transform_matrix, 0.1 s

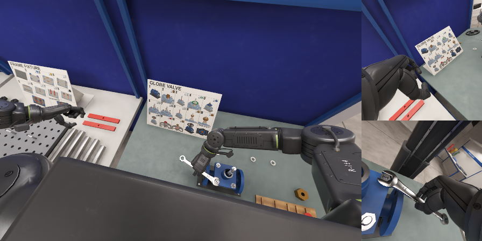R 254 -44 138, -6 3 -100, -91 42 7, 12, tips 12 26 104, 19 51 105, 4 52 105, -8 36 47, -18 35 42. L 301 482 319, 0 -40 -92, -93 33 -14, 15, tips 14 -20 90, 14 -59 92, 6 -36 62, -8 -34 55, -18 -33 50. Base. Head 13 59. Camera 117 17 794, 50 11 -86, 22 -98 0
right matrix: -0.421 -0.905 -0.059 0.254 -0.907 0.419 0.034 -0.044 -0.006 0.068 -0.998 0.138; gripper: 0.012; thumb: 0.012 0.026 0.104; index: 0.019 0.051 0.105; middle: 0.004 0.052 0.105; ring: -0.008 0.036 0.047; little: -0.018 0.035 0.042
left matrix: -0.356 -0.935 0.002 0.301 -0.858 0.326 -0.397 0.482 0.370 -0.143 -0.918 0.319; gripper: 0.015; thumb: 0.014 -0.020 0.090; index: 0.014 -0.059 0.092; middle: 0.006 -0.036 0.062; ring: -0.008 -0.034 0.055; little: -0.018 -0.033 0.050
base: 0.000 0.000 0.000
head: 0.218 1.032

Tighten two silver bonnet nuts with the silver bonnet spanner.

right matrix: -0.422 -0.905 -0.056 0.256 -0.907 0.420 0.033 -0.044 -0.006 0.065 -0.998 0.138; gripper: 0.000; thumb: 0.016 0.046 0.096; index: 0.018 0.039 0.101; middle: 0.004 0.039 0.099; ring: -0.009 0.036 0.047; little: -0.018 0.034 0.043
left matrix: -0.356 -0.934 0.003 0.301 -0.859 0.326 -0.396 0.482 0.369 -0.143 -0.918 0.319; thumb: 0.014 -0.019 0.091; middle: 0.006 -0.037 0.062; little: -0.018 -0.033 0.049
